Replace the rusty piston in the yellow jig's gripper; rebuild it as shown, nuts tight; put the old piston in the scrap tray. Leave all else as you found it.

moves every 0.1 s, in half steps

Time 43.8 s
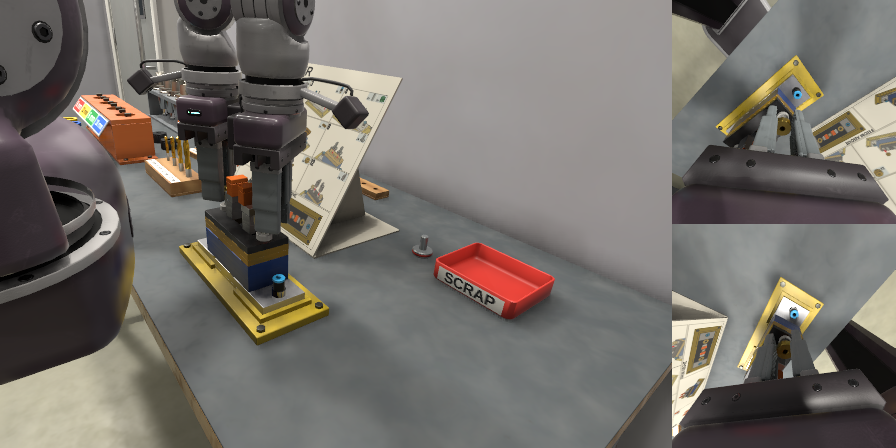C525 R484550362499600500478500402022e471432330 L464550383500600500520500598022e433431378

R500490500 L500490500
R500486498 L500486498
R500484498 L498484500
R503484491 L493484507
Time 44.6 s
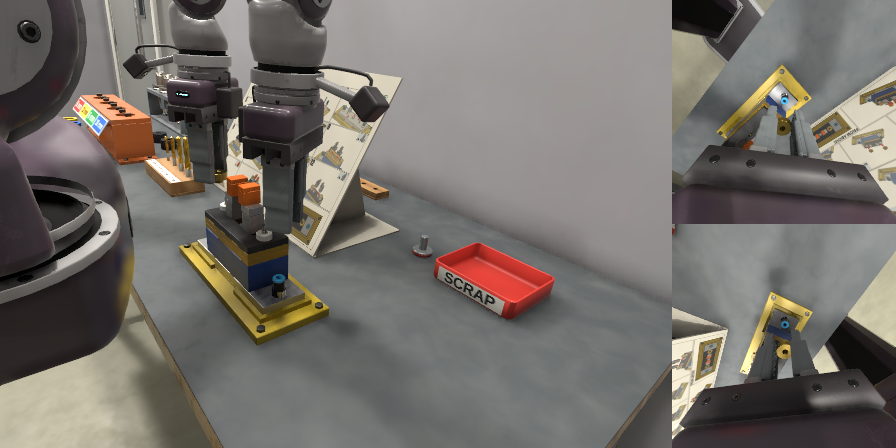C525 R489546356498600501472500404022e473430323 L460546389501600499527501596022e427428382

R548530427498546498500 L447530570502546502500
R541546434498554498500 L452546563502552502500
R532560448498554498500 L464560549502554502500
R521576466500550498500 L477576530504550499500
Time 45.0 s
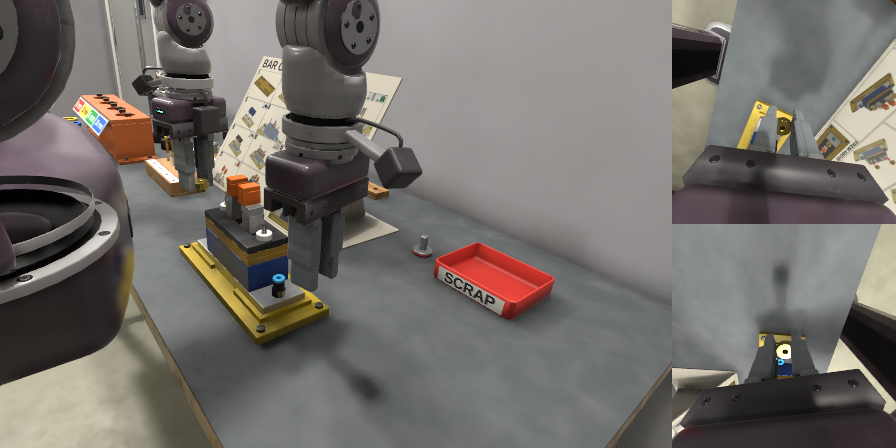C525 R499556341499600501436500423022e482434323 L449556404500600499562501578022e430434393

R511584480500542500500 L486584515502542500500
R504572489500528500500 L493574505502528500500
R499556496500514498500 L496556501502514498500
R495538497 L496536499
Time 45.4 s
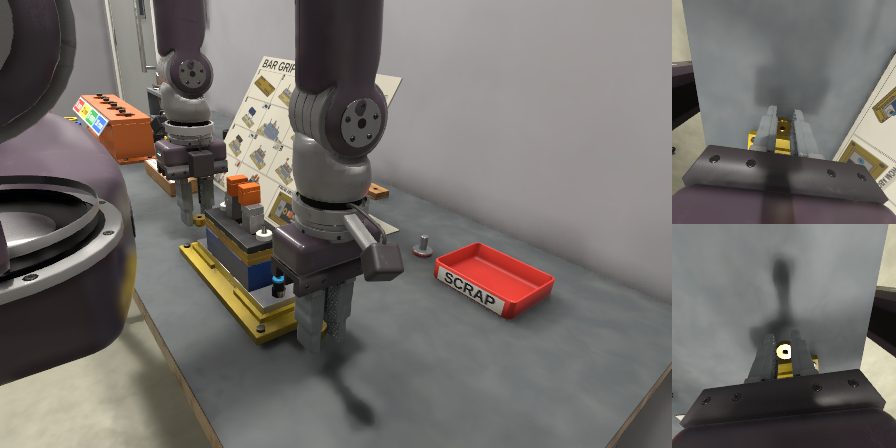C525 R501572338499600500421499439022e492447329 L448572407500600500578500563022e440446402

R495524497 L496522499
R498512498 L498514498
R500508500 L500508498
L500504498
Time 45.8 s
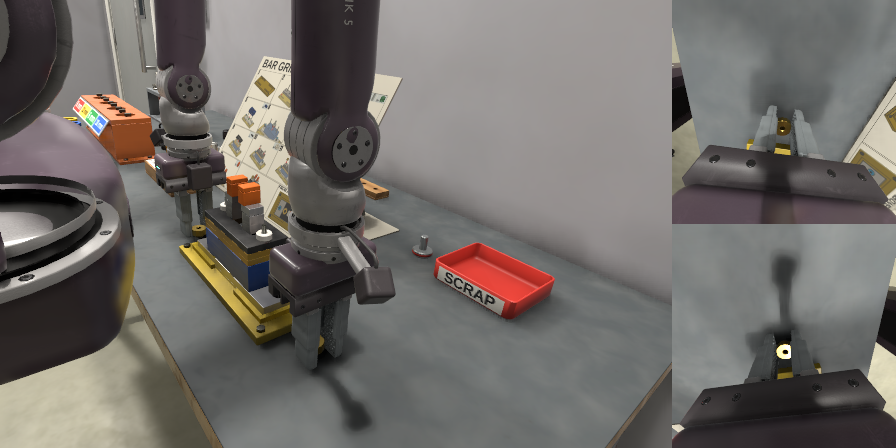C525 R501576338499600500421499439022e493450330 L447576407501600500578499563022e442450404

hold
hold
R500498500 L500498500
hold
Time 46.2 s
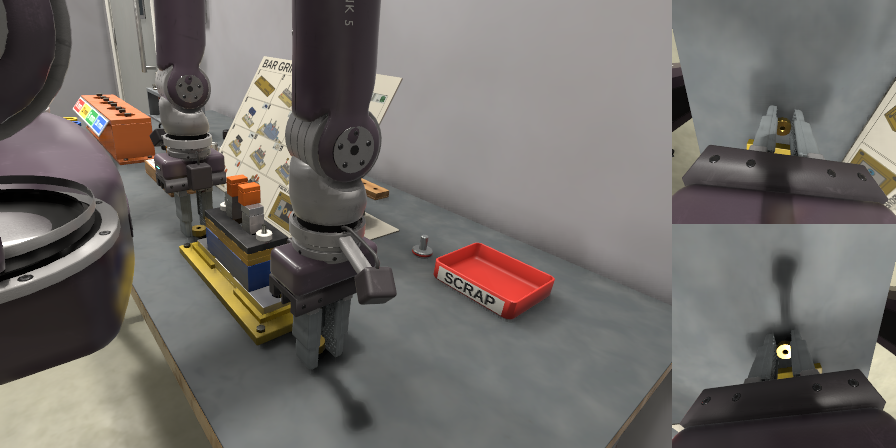C525 R501576338499600501421500439022e493450330 L447576407501600500578499563022e442450404

hold
hold
R498500498500500500514 L498500498500500500514
hold
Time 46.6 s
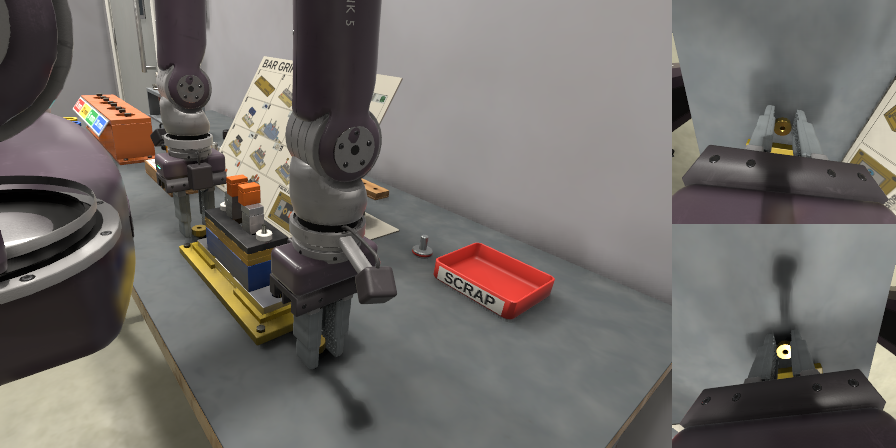C525 R501576338499600500421500439031e493450330 L447576407501600500578499563036e442450404

L500500498
hold
hold
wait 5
R497498496
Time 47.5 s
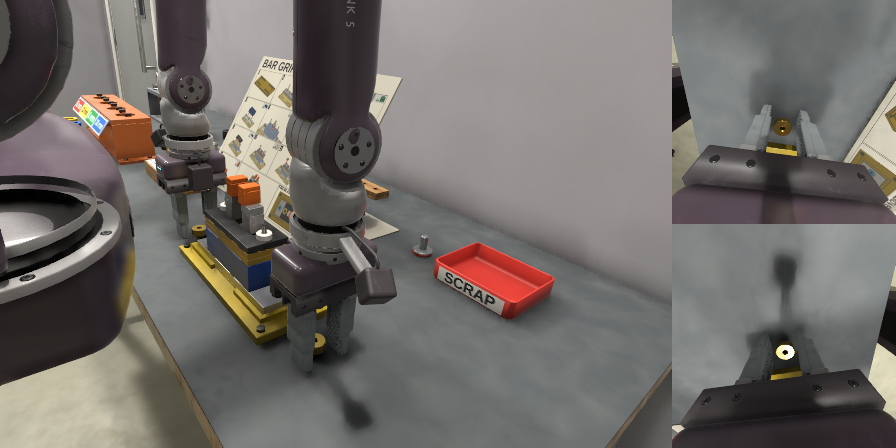C525 R501576338499600500421499439036e493451330 L447576407500600500578500563036e442450404

hold
R498498498
hold
hold
R498488498 L500482498e479486483
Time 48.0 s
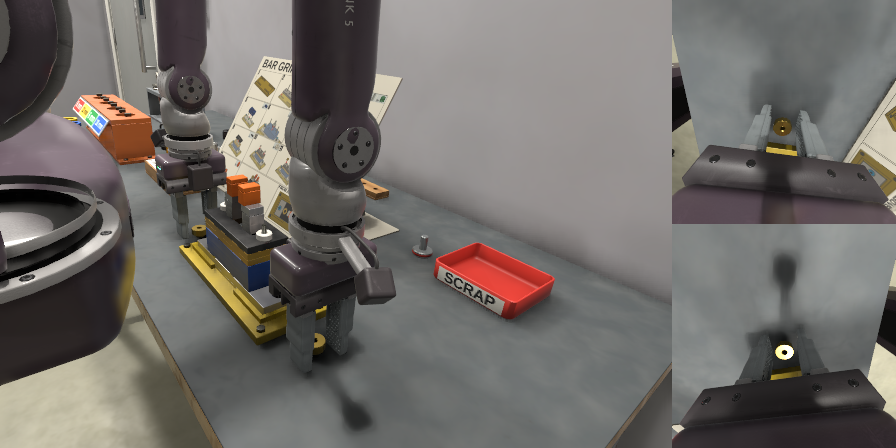C525 R501576338499600500421499439036e493450330 L447576407500600500578500563036e442450404

R498476498 L500462498
R498464498 L503440491
R498456500 L511426484500500500536e453442449
R498444500 L523432470
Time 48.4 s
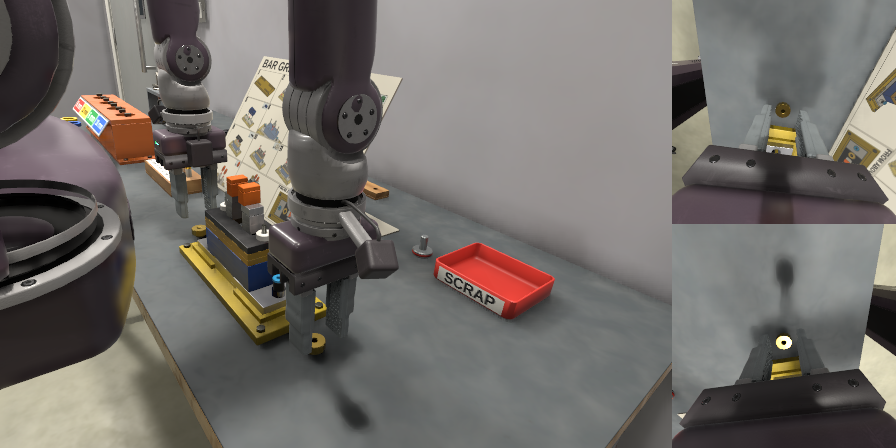C525 R500569338499600501421500439036e490444328 L449564405501600501578499563042e434440395

R496434503 L535446453
R493432509 L548462439
R487436517500500500488 L560478427
R483448521 L565492418
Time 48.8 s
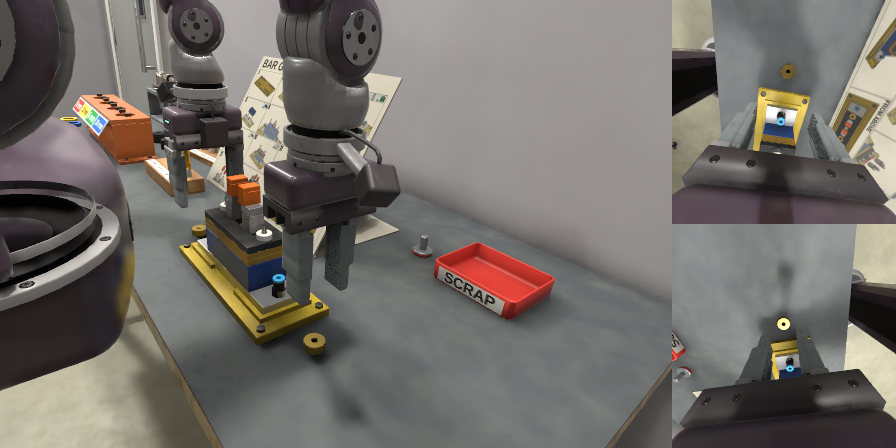C525 R499556339500600501421500439036e480433321 L457556395501600501578499563072e433435384

R483458521 L563504418498502500500
R485470519 L557508427
R487480517 L546508439
R488488514 L533506456
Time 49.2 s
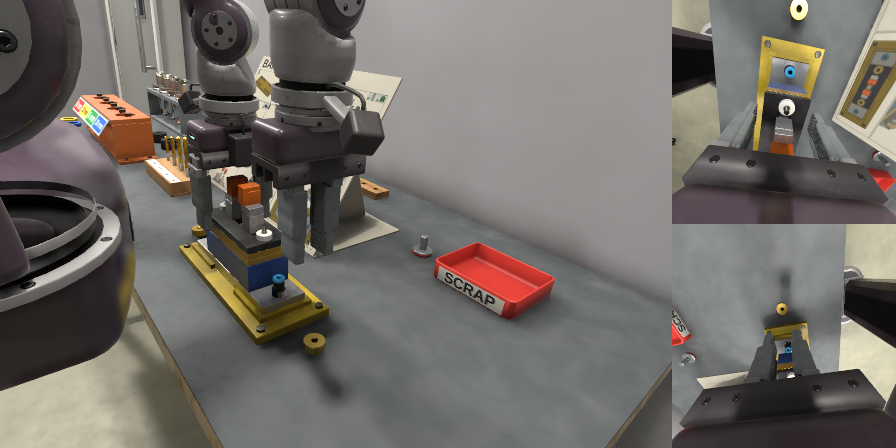C525 R496548344500600501421500439024e475430319 L470557379500600501578499562072e440438375

R492490512 L521504470
R493492507 L513502482
R495494505 L508502488
hold
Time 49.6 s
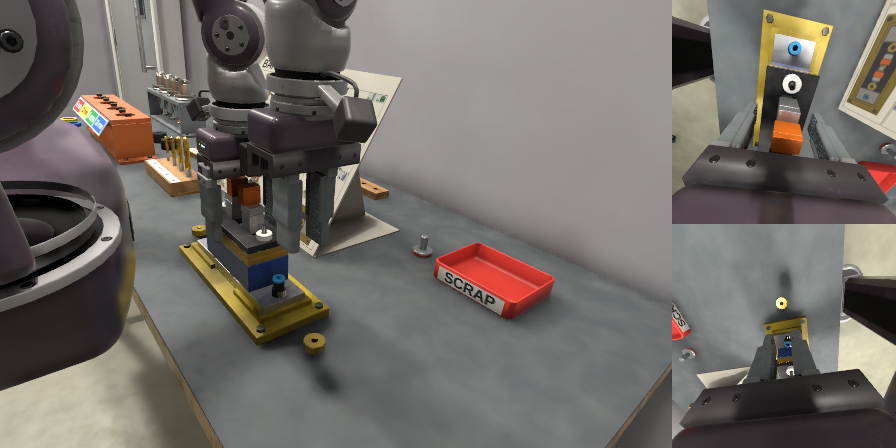C525 R495546346499600501421500439024e473429318 L475558373500600500578500562072e443439373

hold
hold
hold
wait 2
L498504498
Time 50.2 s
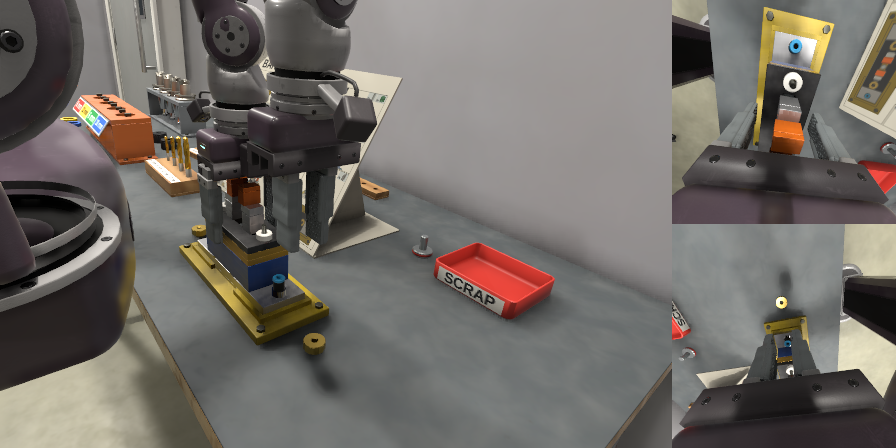C525 R495546346499600501421500439024e473429318 L475558373500600500578500562072e443439373

L498510498
L498510498
L498506498
hold
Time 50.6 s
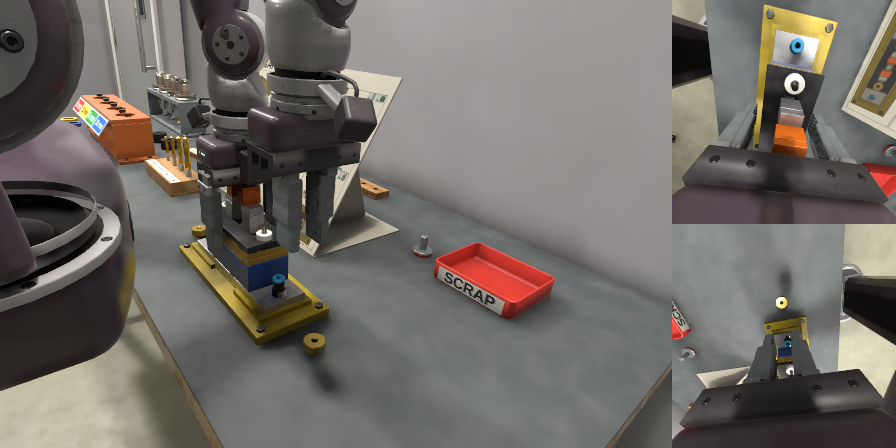C525 R495546346499600501421500439024e473429318 L475560372500600500578500562072e444441373

hold
L500498500500498500460
L500500500500498500460
L498500500500500500460
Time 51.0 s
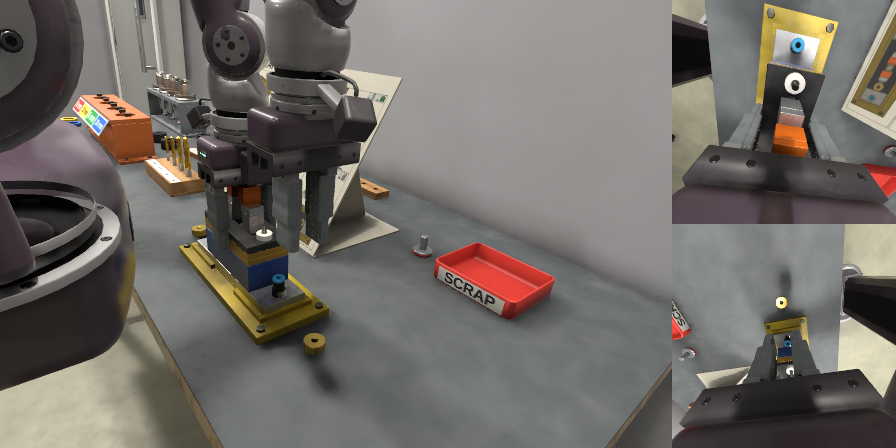C525 R495546346499600501421500439024e473429318 L475560372500600500578500563056e444441373

L498500500500500500490
L498500500500500500490
L498500500500500500490
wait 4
L498490500
L498480500
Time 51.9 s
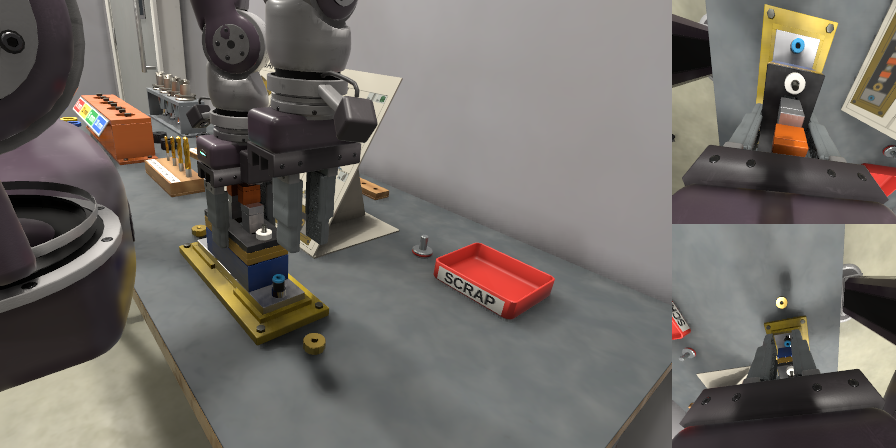C525 R495546346499600501421500439024e473429318 L475560372500600500578500563056e444440373

L500470500
L498464498
L500458498
L500460500
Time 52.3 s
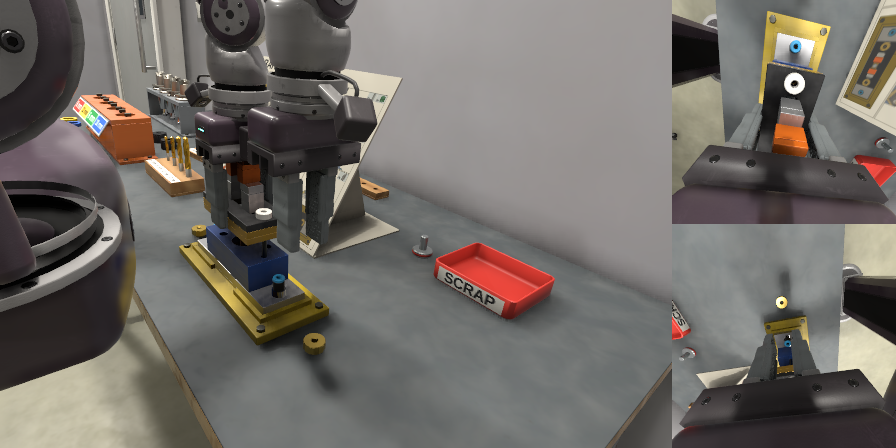C525 R495546346499600501421500439024e473429318 L475552372500600500578500563056e439436373

L500466500
L500470500
L500476498
L498482498
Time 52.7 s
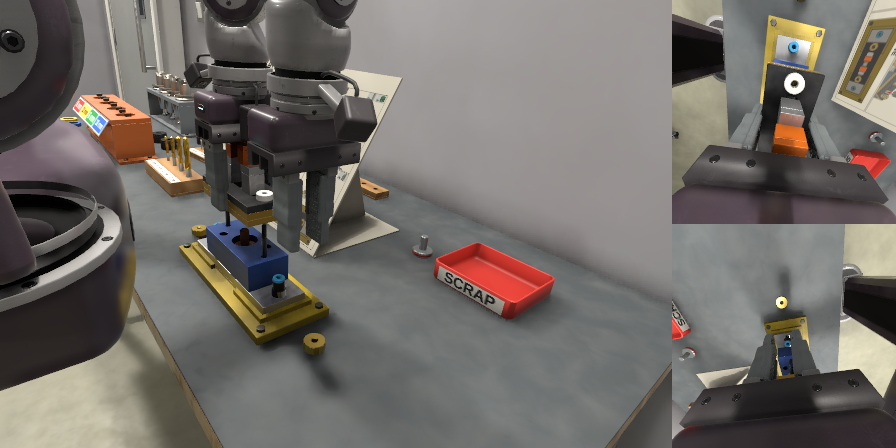C525 R495546346499600501421500439024e473429318 L475547372500600500578500563056e435433373

hold
hold
hold
hold
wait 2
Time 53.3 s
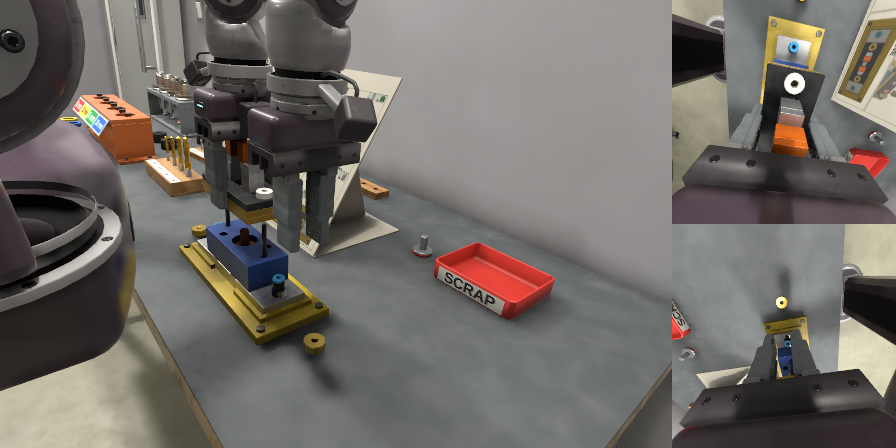C525 R495546346499600501421500439024e473429318 L475546372500600500578500563056e435433373

R493500505 L495494505
R488500512 L490494512
R485498517 L485496517
R483498519 L481496519
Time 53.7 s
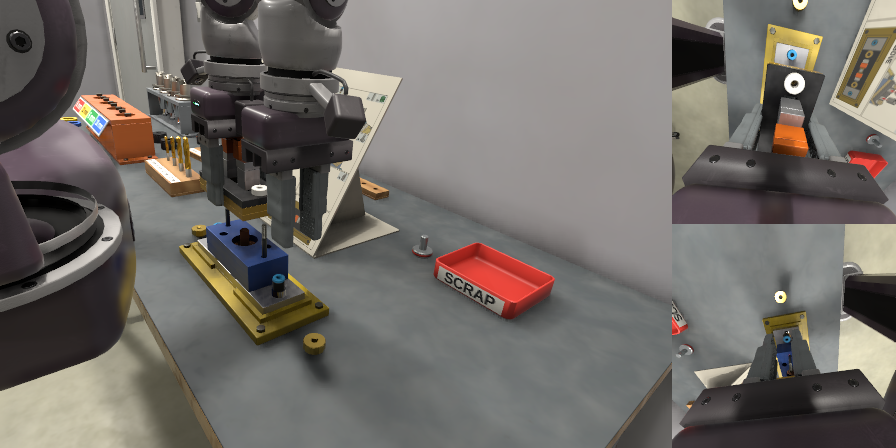C525 R492547349499600501421500439024e473429320 L473546375500600500578500563056e434432374

R481500521 L479494520
R480500524 L479494520
R480500524 L481494521
R481500521 L479496522
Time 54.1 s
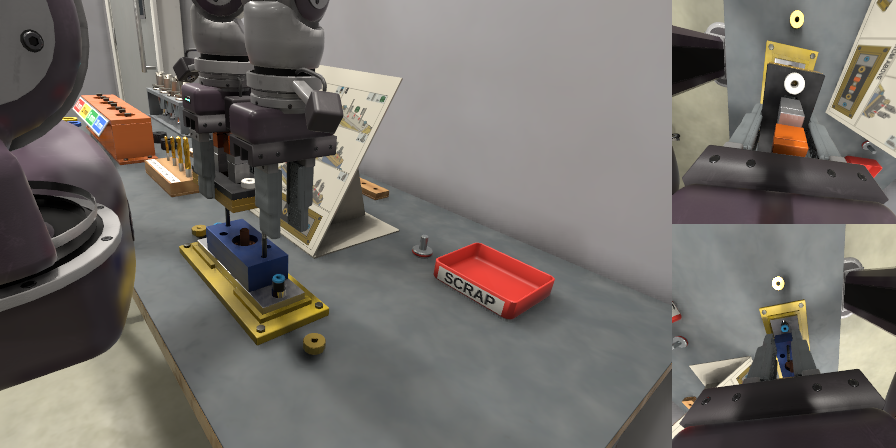C525 R488547354500600500421500439024e471430323 L469546380500600500578500563056e431431376

R481500521 L479496522
R480498524 L481496521
R482498523 L479494520
R481500521 L479494520
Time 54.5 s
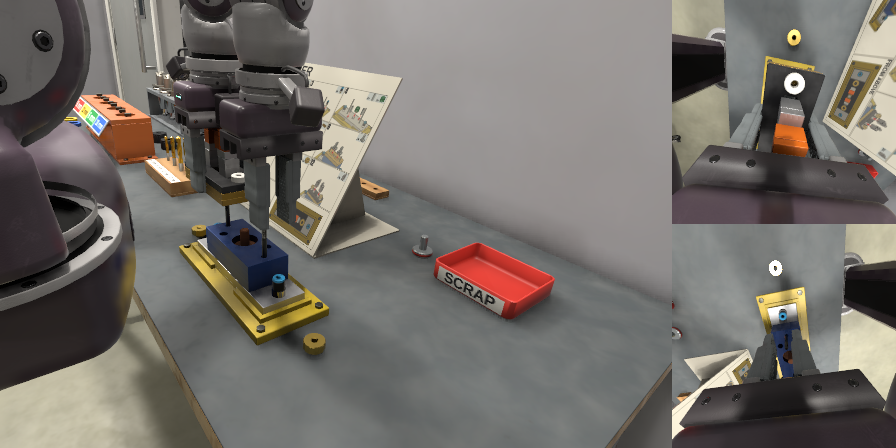C525 R485547359500600500421500439024e470431326 L464546385500600500578500563056e429431378

R481500521 L481496521
R481500521 L481496521
R481500521 L481494521
R482500523 L479494520
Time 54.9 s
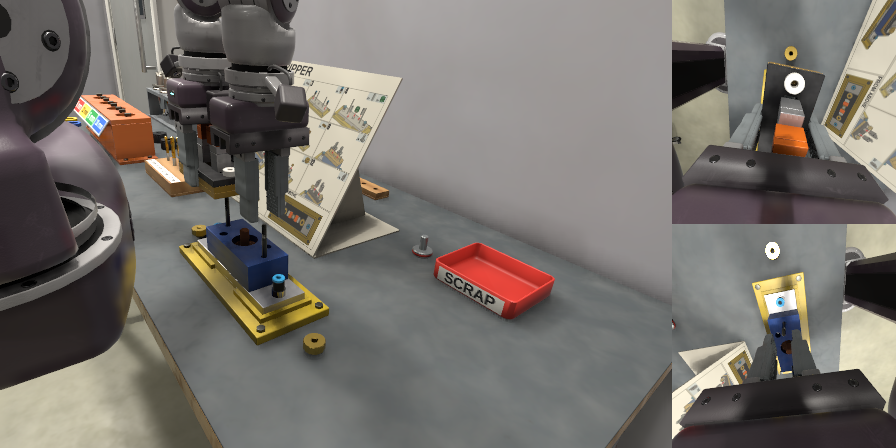C525 R481547364500600500421500439024e469431329 L461546390500600500578500563056e426430380

R481500521 L479496520
R479500522 L481496521
R481498521 L481494521
R483498521 L481494519
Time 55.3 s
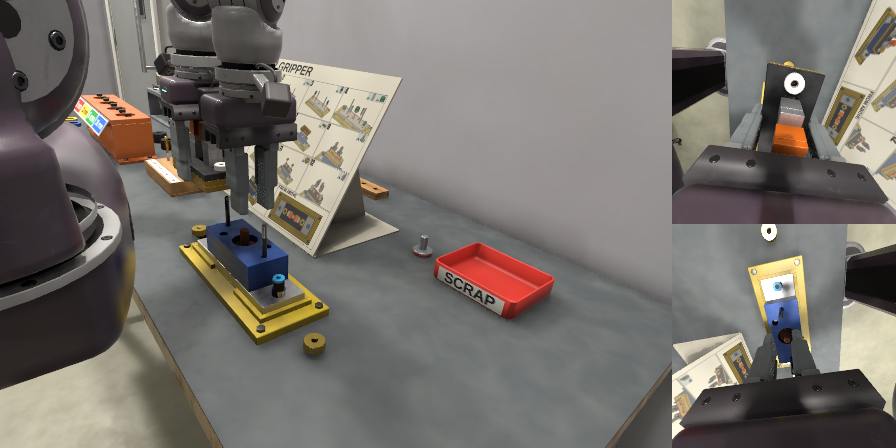C525 R477547369500600500421500439024e467432332 L456546395500600500578500563056e424430382

R483500519 L483496517
R484500515 L484496515
R488498512 L488494510
R493498507 L491494508
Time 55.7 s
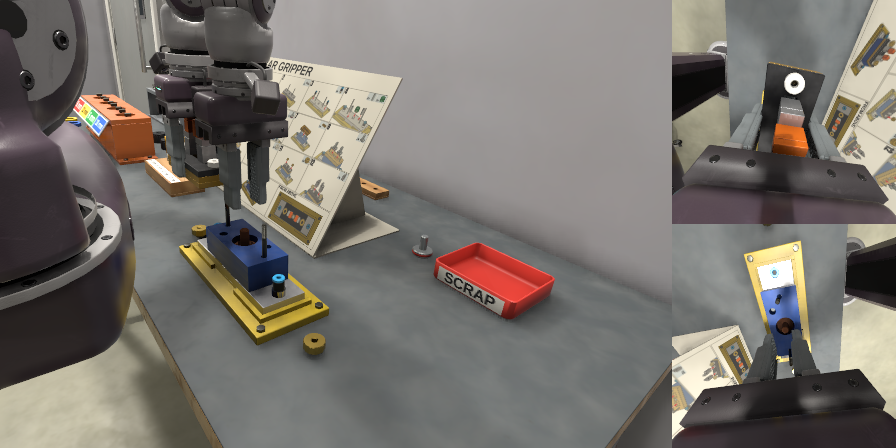C525 R474548373500600500421500439024e466433334 L454546398500600500578500563056e423429384

R496500503
hold
hold
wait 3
L499494496
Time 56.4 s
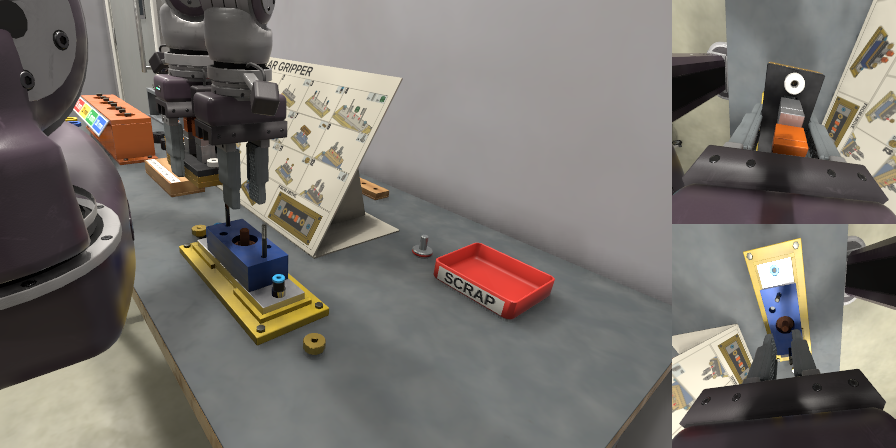C525 R474548373499600500421500439024e466434334 L453546399500600500578500563056e422429384

hold
hold
hold
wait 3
R498518498
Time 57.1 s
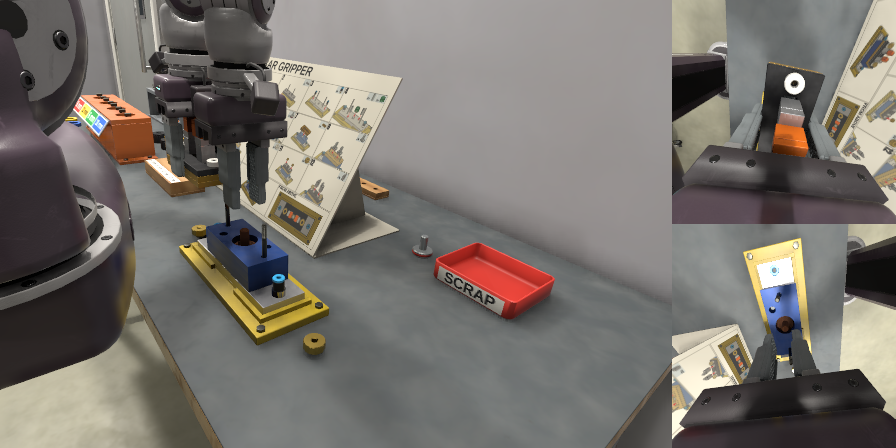C525 R474548373499600501421500439024e466434334 L453546398500600500578500563056e422429384

R497538496
R497542496
R497538496
R497530496
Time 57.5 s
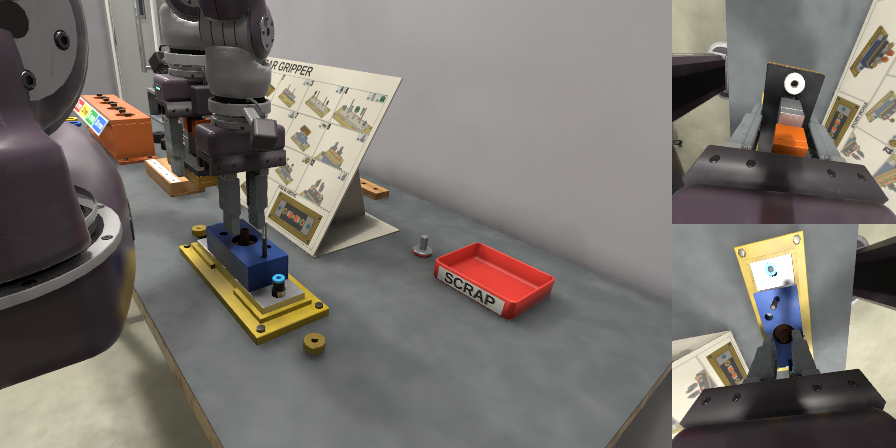C525 R474556373499600500421500439024e467438340 L453546398500600500578500563056e422429384

R499520496
R500512498
R499508496
hold
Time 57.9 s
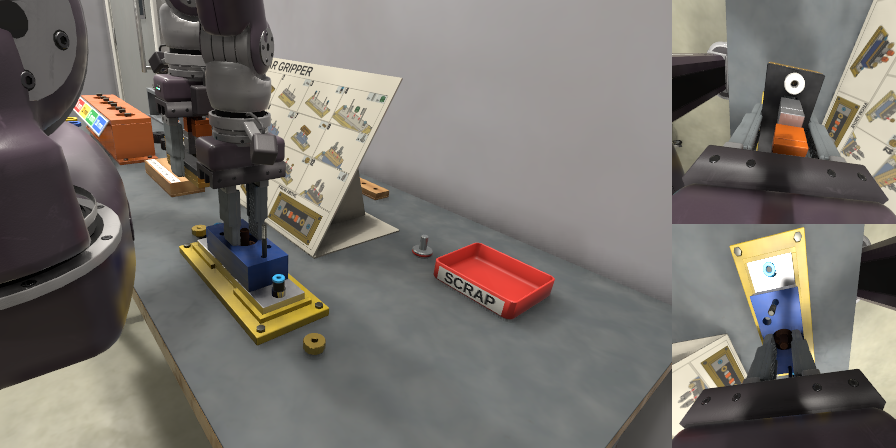C525 R474560373499600500421500439024e467441343 L453546398500600500578500563056e422429384

hold
hold
R498498498500500500476
hold
hold
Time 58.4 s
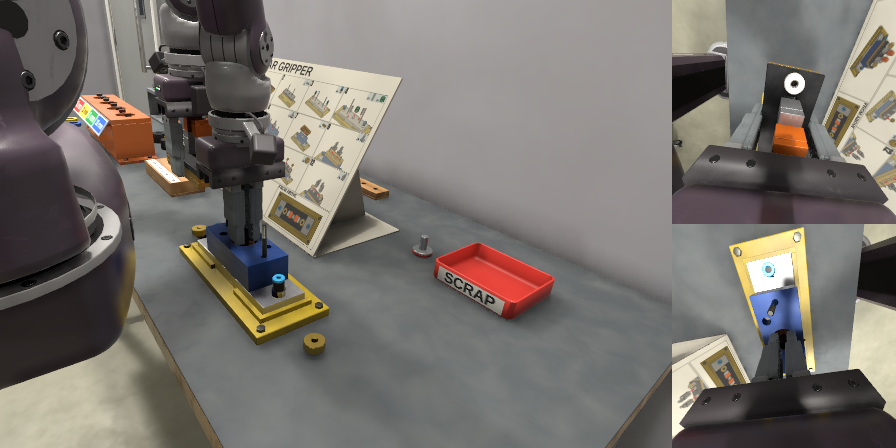C525 R474560373499600500421500439011e467441343 L453546398500600500578500563056e422429384

hold
hold
hold
R500484498
R500466498
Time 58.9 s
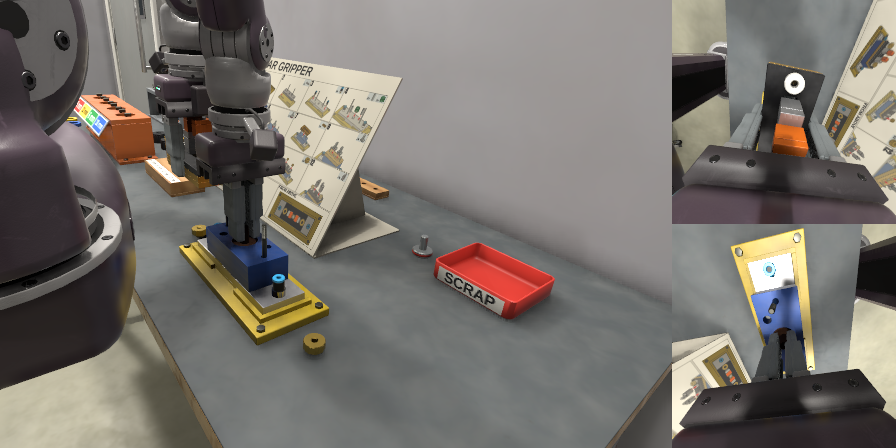C525 R474558373499600501421500439011e467440342 L453546399500600500578500563056e422429384

R502444498
R506428499
R516436501
R531452505
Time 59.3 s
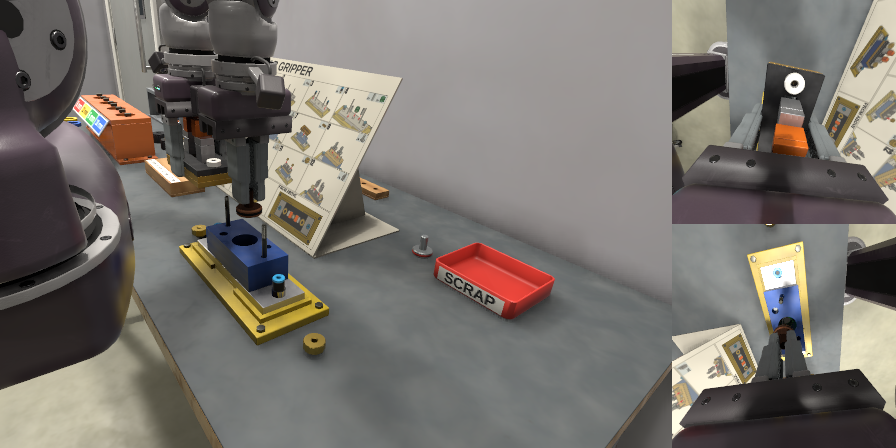C525 R476545373499600501421500439011e466433333 L453546398500600500578500563056e422429384

R554478507
R574500506
R586520493
R592534478
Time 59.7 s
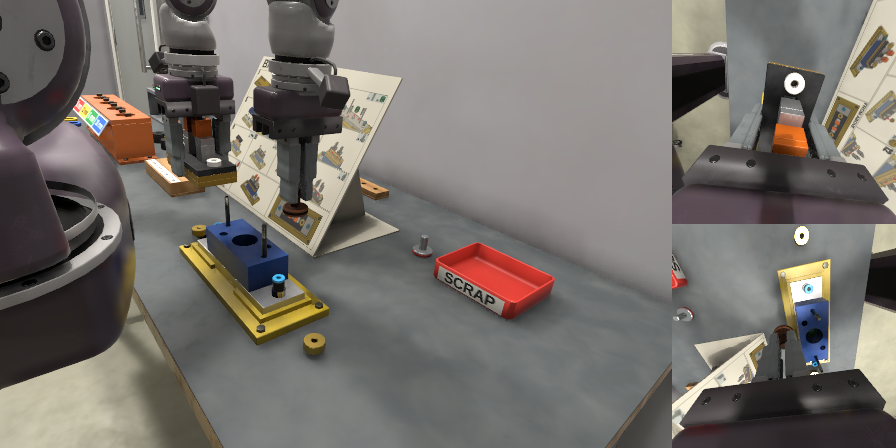C525 R492546373498600500421499439011e473434334 L453546399500600500578500563056e422429384

R589542464
R582548458
R566558460
R549568467
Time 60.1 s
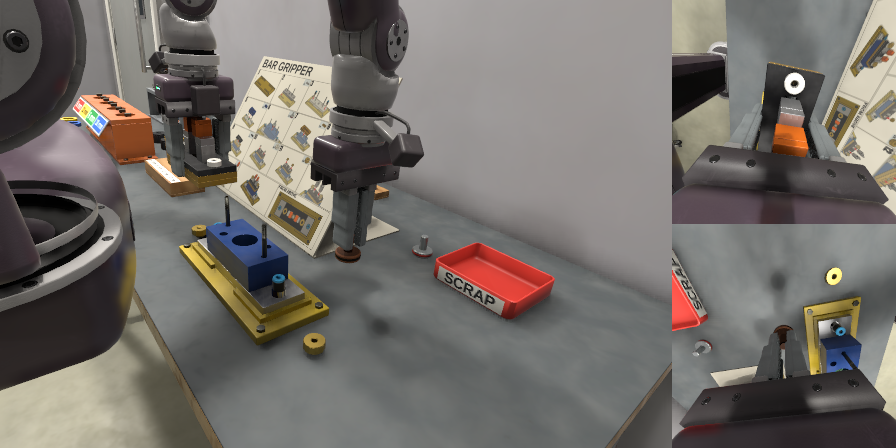C525 R508556366498600501421499439011e486441336 L453546398500600500578500563056e422429384

R527566481
R510560490
R501546496
R498528498
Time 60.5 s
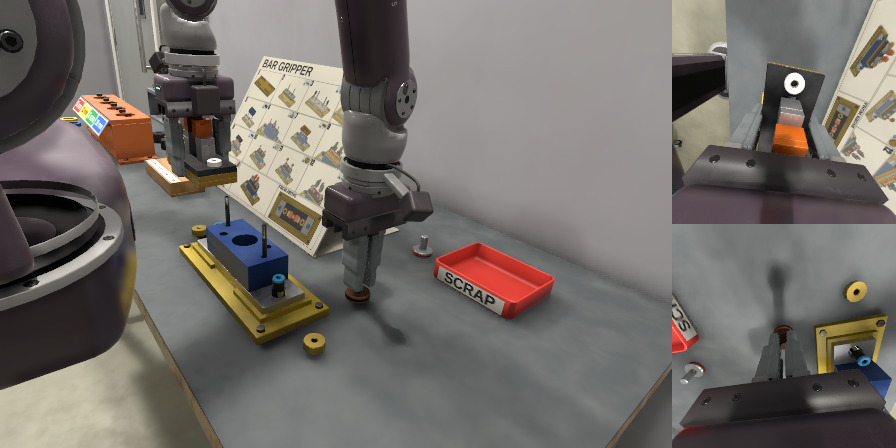C525 R512569364499600500421499439011e493450340 L453546398500600500578500563056e422429384

R498516498
R498510498
hold
hold
R500498498
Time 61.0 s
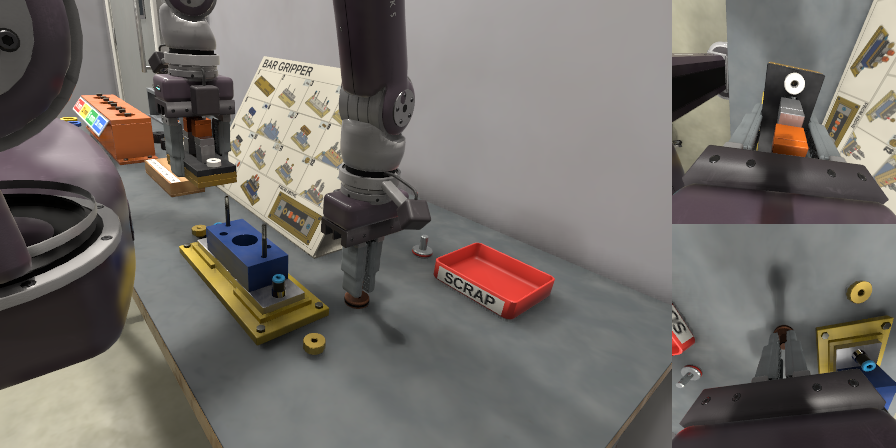C525 R512572364499600500421500439011e494452341 L453546398500600500578500563056e422429384

hold
hold
R498498498
R498498498500500500513
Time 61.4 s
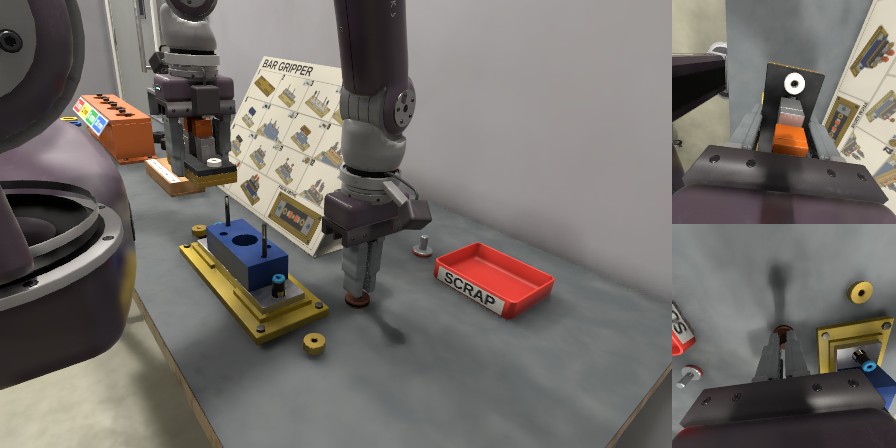C525 R512572364499600501421500439011e494451341 L453546398500600500578500563056e422429384

hold
hold
R498490500
R500476500
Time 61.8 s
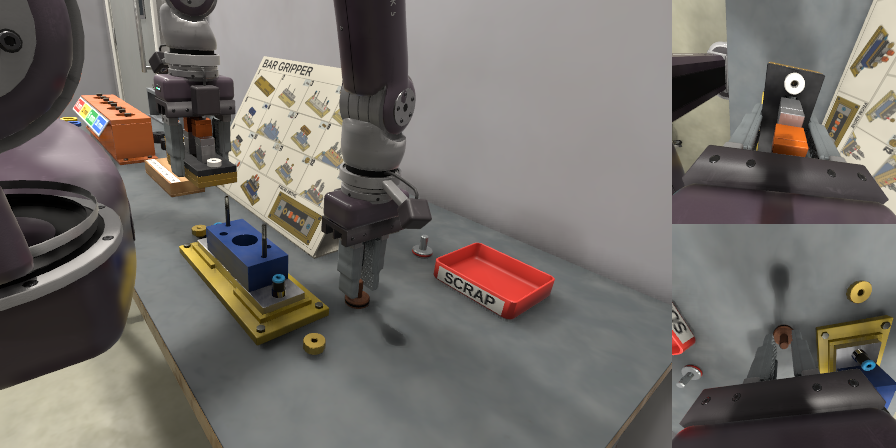C525 R512571364499600501421500439024e493451341 L453546398500600500578500563056e422429384

R508462509
R518456521
R533462539
R548476557
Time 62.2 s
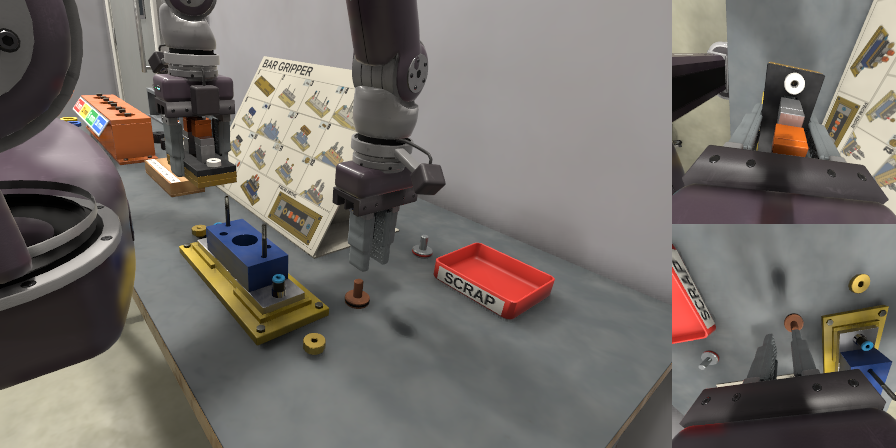C525 R516563369499600501421500439024e492447340 L453546398500600500578500563056e422429384

R556486567
R561492573500500500512
R563496574
R561496573
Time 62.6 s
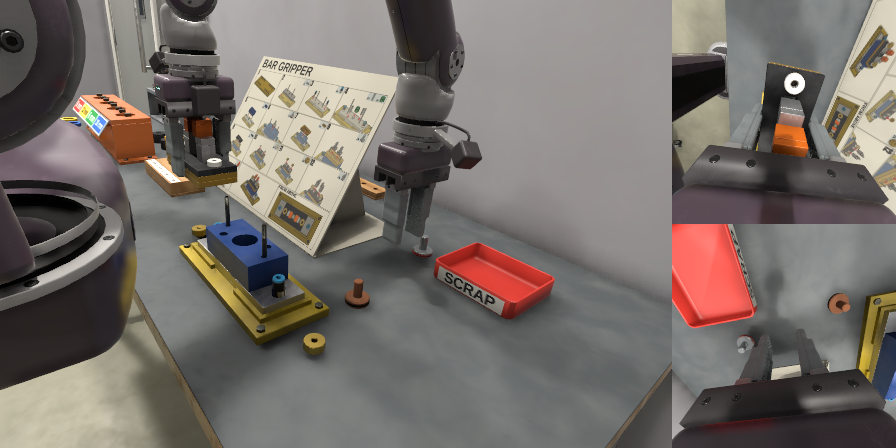C525 R529561385498600500421498439036e498456347 L453546398500600500578500563056e422429384

R554500566
R544508553
R531514537
R518516521
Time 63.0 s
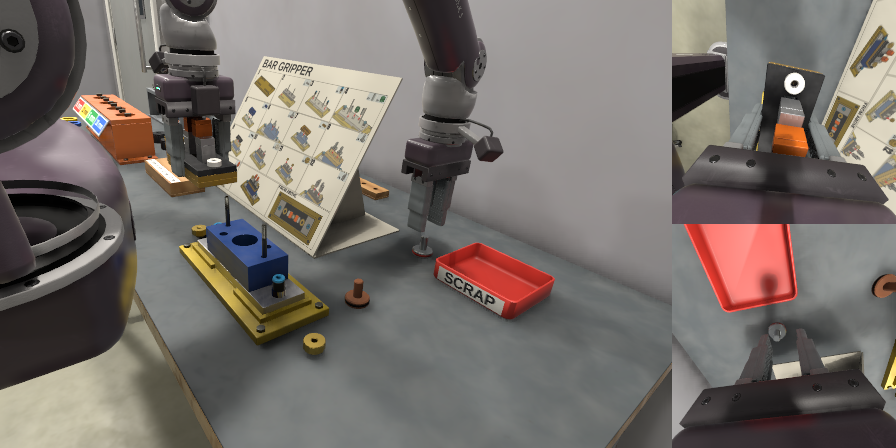C525 R538562396498600500421498439036e503467353 L453546398500600500578500563056e422429384

R508514509
R502510502
R500506498
R498502498
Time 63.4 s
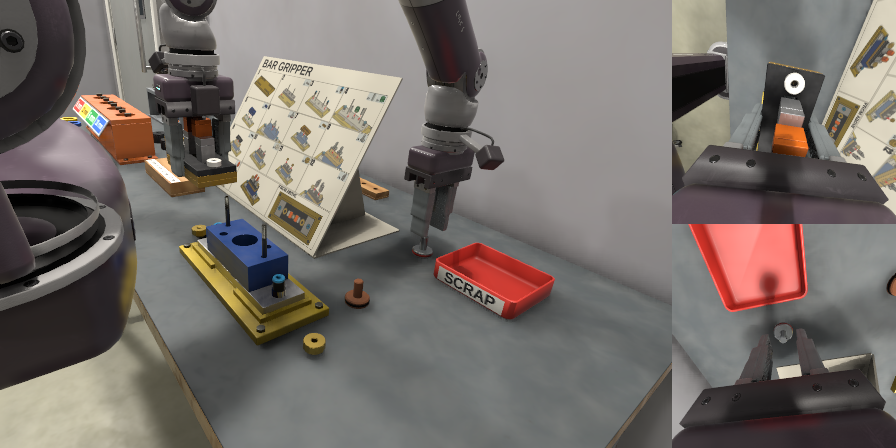C525 R540565399498600500421499439036e504470354 L453546398500600500578500563056e422429384

hold
hold
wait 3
R498510502
R497522509
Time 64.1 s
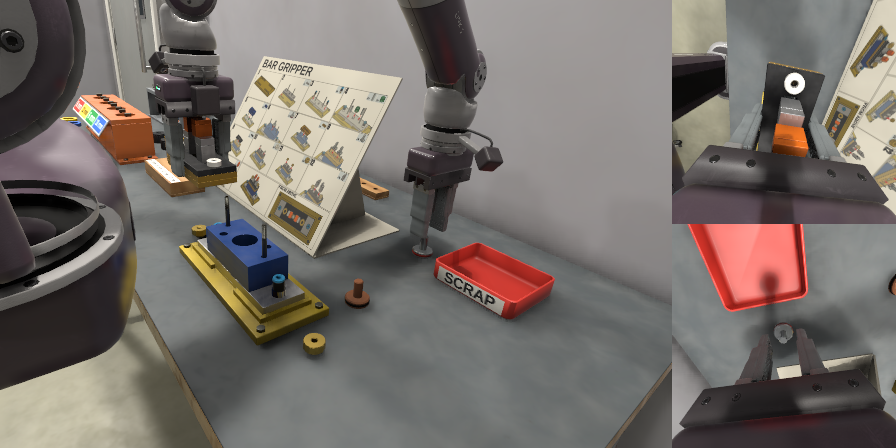C525 R540566399499600501421499439036e504471354 L453546398500600500578500563056e422429384

R497524507
R496520503
R498514500
R498510498
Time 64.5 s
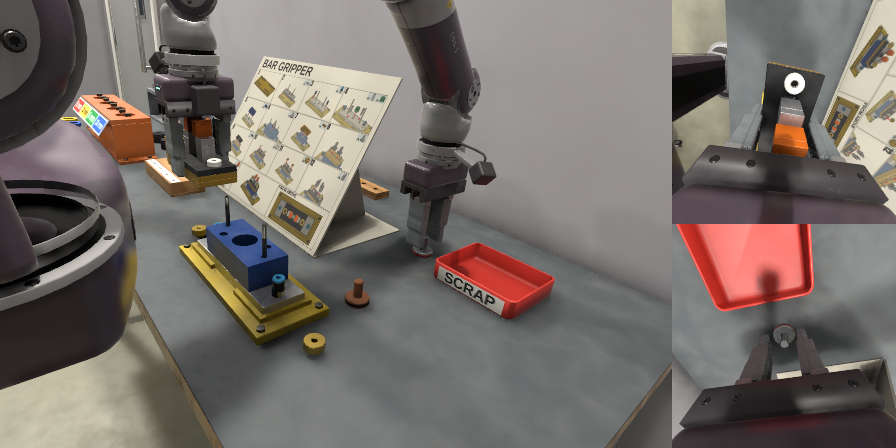C525 R540571400499600500421499439036e504475355 L453546398500600500578500563056e422429384

hold
hold
R500498498500500498464
hold
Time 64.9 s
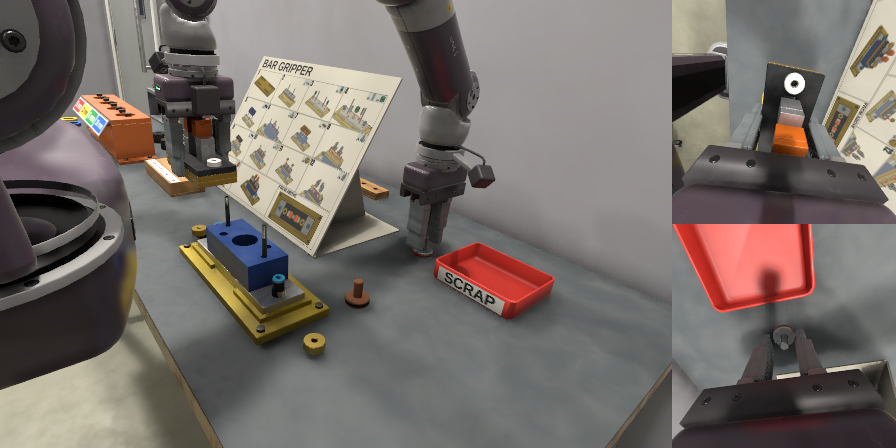C525 R540572400499600500421500439018e504475356 L453546398500600500578500563056e422429384

hold
hold
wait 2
R497480496
R497462496
